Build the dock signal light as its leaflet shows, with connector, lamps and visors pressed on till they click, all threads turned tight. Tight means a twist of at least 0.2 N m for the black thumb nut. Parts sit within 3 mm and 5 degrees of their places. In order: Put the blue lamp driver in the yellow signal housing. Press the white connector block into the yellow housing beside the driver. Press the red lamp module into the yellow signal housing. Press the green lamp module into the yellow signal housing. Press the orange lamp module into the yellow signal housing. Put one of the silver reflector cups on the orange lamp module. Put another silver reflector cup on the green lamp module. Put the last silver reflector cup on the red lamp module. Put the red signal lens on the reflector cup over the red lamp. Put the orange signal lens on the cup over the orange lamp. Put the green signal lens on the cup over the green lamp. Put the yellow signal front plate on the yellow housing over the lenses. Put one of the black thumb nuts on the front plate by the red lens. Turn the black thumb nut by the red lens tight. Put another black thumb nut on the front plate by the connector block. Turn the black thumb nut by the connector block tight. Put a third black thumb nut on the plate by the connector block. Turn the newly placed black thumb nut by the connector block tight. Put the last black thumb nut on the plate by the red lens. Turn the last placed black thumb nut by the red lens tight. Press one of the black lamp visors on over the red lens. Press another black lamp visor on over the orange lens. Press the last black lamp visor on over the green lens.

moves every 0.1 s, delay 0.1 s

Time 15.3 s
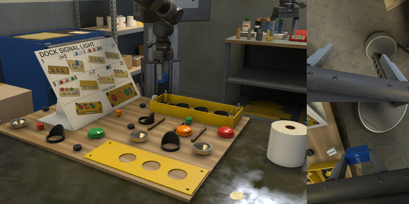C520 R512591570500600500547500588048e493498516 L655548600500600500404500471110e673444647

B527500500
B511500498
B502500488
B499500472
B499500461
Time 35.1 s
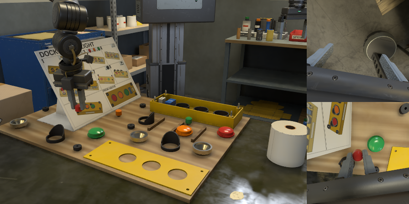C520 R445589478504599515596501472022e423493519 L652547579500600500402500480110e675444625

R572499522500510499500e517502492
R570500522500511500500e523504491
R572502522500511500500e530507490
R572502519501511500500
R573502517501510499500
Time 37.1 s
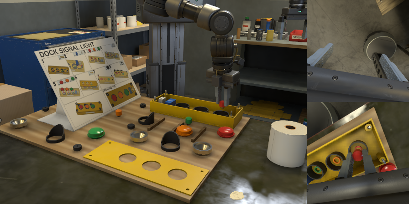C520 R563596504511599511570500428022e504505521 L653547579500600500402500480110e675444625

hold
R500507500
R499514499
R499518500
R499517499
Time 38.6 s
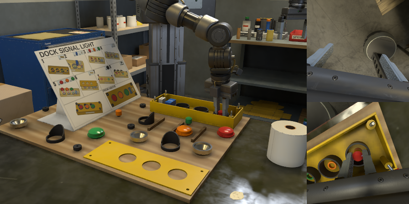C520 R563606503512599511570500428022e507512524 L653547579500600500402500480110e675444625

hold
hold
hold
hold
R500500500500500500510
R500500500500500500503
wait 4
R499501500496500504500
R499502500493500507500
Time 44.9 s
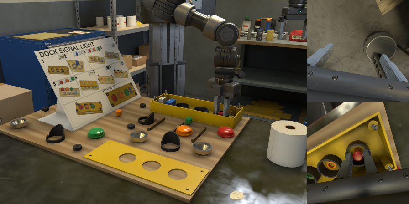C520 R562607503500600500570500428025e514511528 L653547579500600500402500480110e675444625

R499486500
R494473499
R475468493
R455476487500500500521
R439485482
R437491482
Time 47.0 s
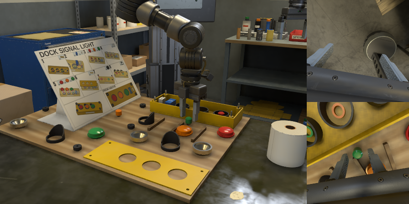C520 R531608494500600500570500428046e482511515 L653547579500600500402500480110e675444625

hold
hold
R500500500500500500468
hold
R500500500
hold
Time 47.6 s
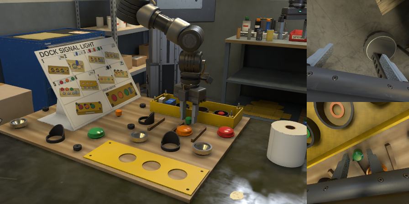C520 R531609495500600500570500429026e482511515 L653547579500600500402500480110e675444625

hold
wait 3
R500485501500500500490
R499470504
R498461518
R495467537e482476492
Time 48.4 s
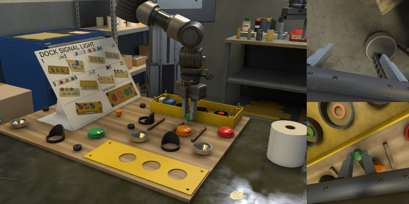C520 R531602495500600500570500428022e478506513 L653547579500600500402500480110e675444625

R493481554e486481494
R492494562e491492497
R492503557e498497499
R494504542e502497500
R497503524
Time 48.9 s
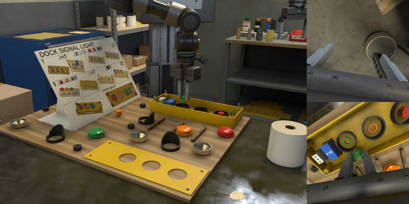C520 R528596520500600499570499429022e475501511 L653547579500600500402500480110e675444625

hold
hold
hold
R499507500
R500515500
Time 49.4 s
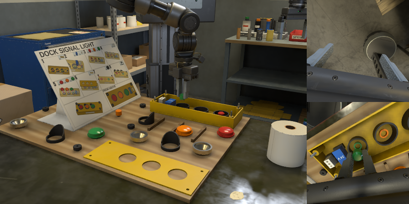C520 R528597524500600500570500429022e475501512 L653547579500600500402500480110e675444625

R500520500
R500520500
R500518500
R500516500
R500515500
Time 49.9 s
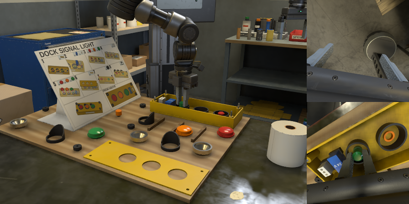C520 R528606524500600500570500429022e476508513 L653547579500600500402500480110e675444625

R500515500
R500513500
R500510500
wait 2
R500506500
R500502500
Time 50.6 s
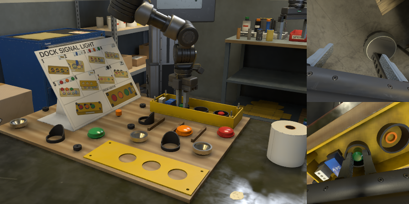C520 R528607524500600500570500429022e476509513 L652547579500600500402500480110e675444625

R500500500
R500499500
hold
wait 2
R500499500500500500510
R500499500500500500503
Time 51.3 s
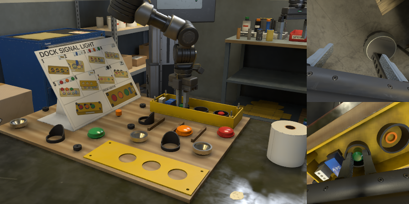C520 R528607524500600500570500429022e476509513 L653547579500600500402500480110e675444625

hold
hold
hold
hold
hold
R499487500
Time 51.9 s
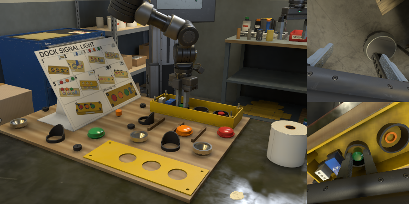C520 R528607524500600500570500429025e476509513 L653547579500600500402500480110e675444625

R496475499500502500500
R482471491500508500500
R464479482500515500500e461480493
R450487475500521500500
R443493473500524500521
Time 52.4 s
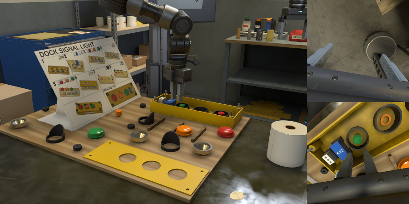C520 R517597518500600499557500418025e463501511 L653548579500600500402500480110e675444625

R438496478501526500500
R436497484500526500500
R434497492500526500500
R435498499500526500500e438495517
R437498504500525500500
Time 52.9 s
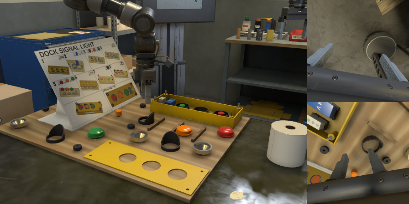C520 R486595511500600500517500401046e432499516 L653547579500600500402500480110e675444625

R443498506500522500500
R454498506500517501500
R469499504500512501500
R484499502
R494500501501502500500
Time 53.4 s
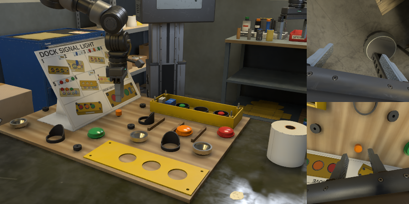C520 R466595514500600499490499400046e414498524 L652547579500600500402500480110e675444625

hold
R500500500500500500500
hold
hold
R500510500
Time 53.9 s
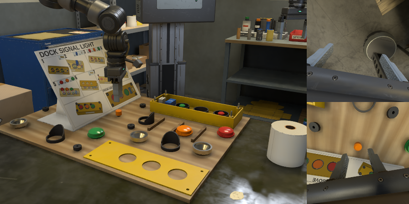C520 R466595514500600500490500400046e413498524 L653547579500600500402500480110e675444625

R499521501
R498530501
R498530500
R499525500e505513500
R500518500
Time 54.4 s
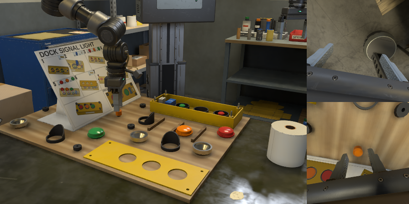C520 R466607514500600500490500400046e415505525 L653547579500600500402500480110e675444625

R500509500
hold
R500500500
R500500500500500500468
hold
hold
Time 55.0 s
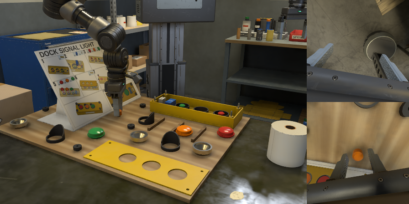C520 R466609514500600500490500400040e416506525 L653547579500600500402500480110e675444625

hold
hold
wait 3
R503487500
R508474500
R524466500
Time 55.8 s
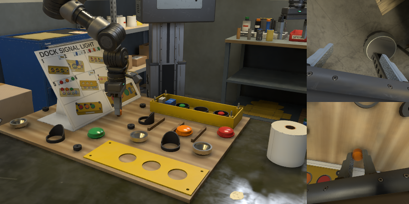C520 R466606514500600500490500400022e416504524 L653547579500600500402500480110e675444625

R540468501
R555475501e547488476
R563482499e556493476
R567490500e562498479
R568494500e565499483
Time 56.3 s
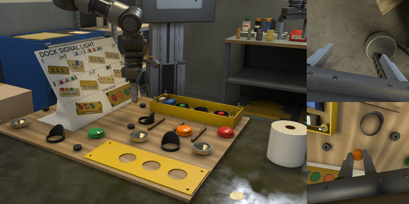C520 R488594514500600500490500400022e437499514 L653547579500600500402500480110e675444625

R569495501e568496487
R570496501e572490491
R569496500e571490496
R567497500
R564501500
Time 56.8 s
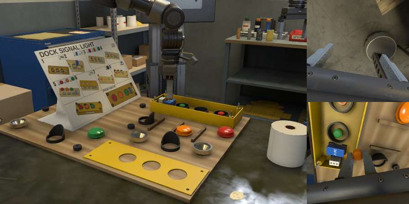C520 R521592514499600500490500400022e471496510 L653547579500600500402500480110e675444625

R560503500
R547510500
R533514500
R516512500
hold
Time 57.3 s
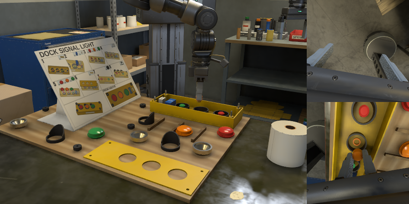C520 R545596513499600500490500400022e491501515 L653547579500600500402500480110e675444625

hold
hold
hold
hold
R500507501
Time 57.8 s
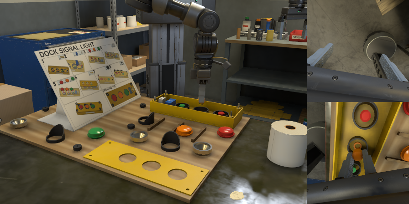C520 R545596513500600500490500400022e491501515 L653547579500600500402500480110e675444625

R500515501
R499520501
R499519500
R500517500
R500517500
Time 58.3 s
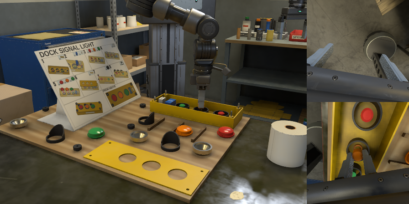C520 R545604514500600500490500400022e492507516 L653547579500600500402500480110e675444625

R500516500e503508504
R500515500e503507504
R500513500
hold
hold
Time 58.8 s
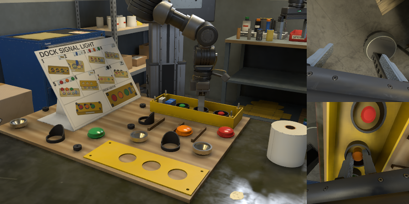C520 R545607513500600500490500400022e493508517 L652547580500600500402500480110e675444625

hold
R500506500
R500502500
R500500500
R500499500
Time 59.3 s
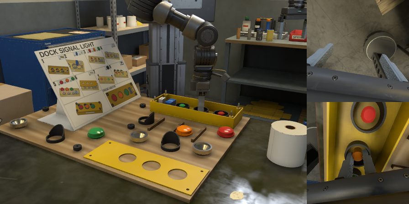C520 R545607513500600500490500400022e492508517 L653547579500600500402500480110e675444625

hold
hold
hold
R500499500500500500510
R500499500500500500503
hold
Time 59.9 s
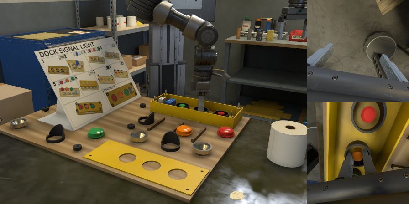C520 R545607513500600500490500400026e492508517 L653547579500600500402500480110e675444625

hold
hold
hold
hold
R498486499
R494473496
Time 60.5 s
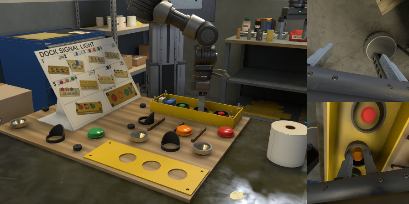C520 R545606513500600500490500400025e492507517 L653547579500600500402500480110e675444625

R480469483
R464478469
R451488458e456483488
R447493453501500500540e455486491
R445497453500500500540e458490493
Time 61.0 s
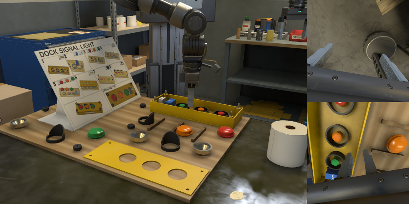C520 R528596499500600500490500400029e476498511 L653547579500600500402500480110e675444625

R445497452500500500540e462491495
R444498452500500500534
R444497451
R445498452
R447498454
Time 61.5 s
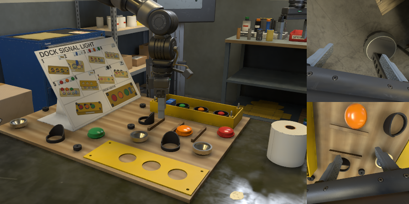C520 R501595476500600500490500400077e460496510 L653547579500600500402500480110e675444625

R457499462
R467499472
R483499485
hold
hold
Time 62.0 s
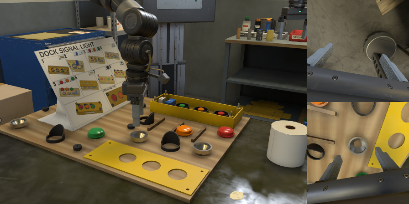C520 R487595464500600500490500400077e458496510 L653547579500600500402500480110e675444625

hold
hold
R500512501
R500524501
R500534501
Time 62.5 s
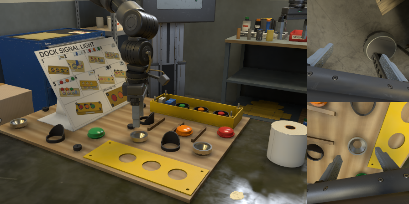C520 R487599465500600500490500400077e460499511 L653547579500600500402500480110e675444625

R500533500
R499527500
R499519500
R499509500
hold
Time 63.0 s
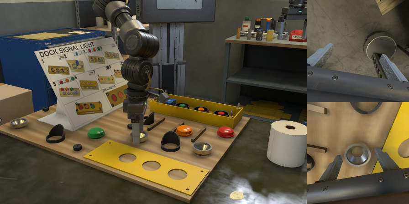C520 R487610464500600500490500400077e464508512 L653547579500600500402500480110e675444625

hold
R500500500500500500476
hold
hold
hold
hold
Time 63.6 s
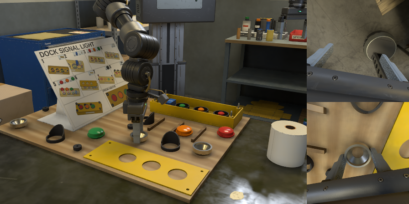C520 R487610465500600500490500400056e464509512 L653547579500600500402500480110e675444625

hold
R504487503500500500496e493485498
R510475509
R524470521
R536477533
R548484542
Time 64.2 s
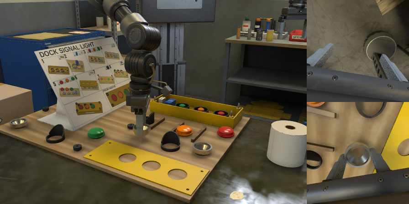C520 R493602470500600500490500400056e460500511 L653547579500600500402500480110e675444625

R551489544
R554494546e523497500
R555496547
R555497548
R555497548
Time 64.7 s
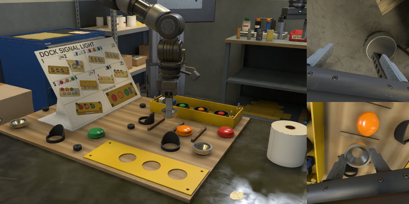C520 R518598491500600500490500400056e471499511 L653547579500600500402500480110e675444625

R554497547
R551496544e541504509
R542497537e537502509
R530498527e528500507
R516500514
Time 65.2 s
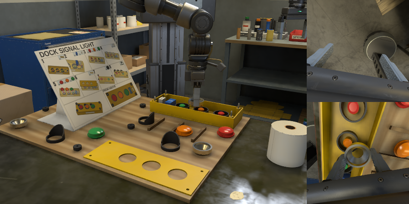C520 R542596511500600500490500400056e489501515 L653547579500600500402500480110e675444625

R506500505
hold
hold
R499500500
R500504500
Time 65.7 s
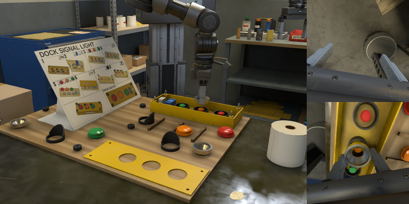C520 R545597513500600500490500400056e491501515 L653547579500600500402500480110e675444625

R499511500
R499515500
R499515500
R500512500
R500512500
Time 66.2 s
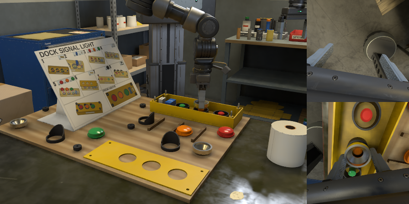C520 R545602513500600500490500400056e491505516 L653547579500600500402500480110e675444625

R500509500
hold
R500501500
hold
hold
R500500500500500500510
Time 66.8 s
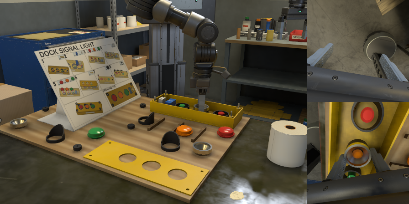C520 R545605513500600500490500400056e492507516 L653547579500600500402500480110e675444625

R500500500500500500509
hold
hold
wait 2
R497487499
R492476494500501500500
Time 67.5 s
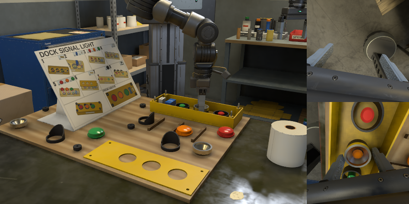C520 R545604513500600500490500400065e491506516 L653547579500600500402500480110e675444625

R476476480500503500500
R459487467500505500500
R444495460500505500500e452489488
R438497462500504500500e447489491
R435497467500503500500e444490494
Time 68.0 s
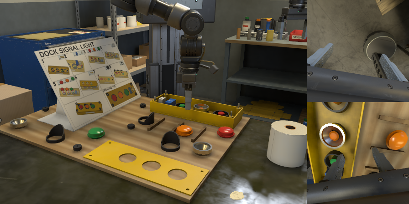C520 R525597499500600500484500401065e473499511 L653547579500600500402500480110e675444625

R434495472500503500500e442491497
R433495476e443490500
R431494478500501500513e444489503
R432494478500501500500
R433494477500502500500
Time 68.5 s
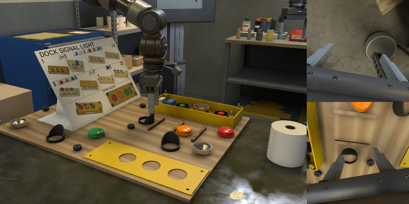C520 R493594488500600500481500402078e446495512 L653547579500600500402500480110e675444625

R432494475500503500500
R433493474500503500500
R433492473500504500500e467491509
R433493473500504501500e474491509
R432494474500504501500e477494510
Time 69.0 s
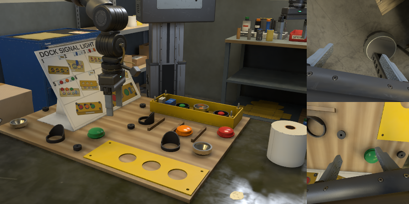C520 R461591475500600500476500403078e428491517 L653547579500600500402500480110e675444625

R432495476500503500500e480497509
R431497479500502500500
R430499482
R430502488499501501500
R430504493
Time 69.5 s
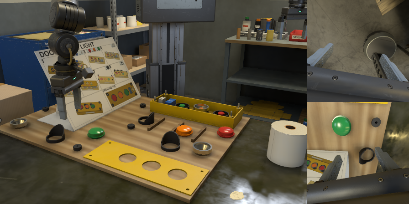C520 R428590466501600500473501404078e420492520 L653547579500600500402500480110e675444625

R429505504
R432506515500499500500
R434506528
R439506537
R446505544
